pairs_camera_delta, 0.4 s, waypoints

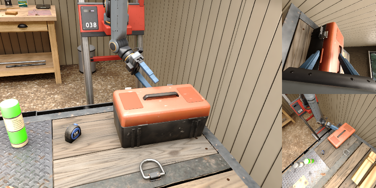R 58 -44 1111, 63 76 -20, 22 -41 -89, 83. Camera 713, 7 -85 -52

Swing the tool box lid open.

position x=+5 y=+22 z=-10
